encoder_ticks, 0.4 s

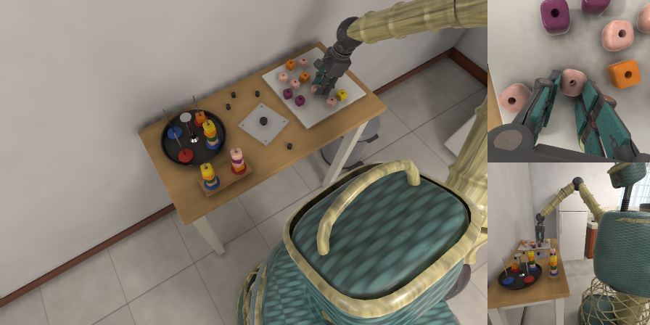R joints 145 22 13 107 -20 -42 107, 719 -219 39, 1 22 -98, 100 -6 0, 30. Torso joints 467. Base. Camera 50 148 905, 44 -3 -90, -19 -98 -6
3702,2297,2198,3269,1824,1574,3270,30,467,0,0,2048

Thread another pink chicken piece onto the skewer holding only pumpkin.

3711,2296,2199,3267,1828,1564,3269,28,467,0,0,2048
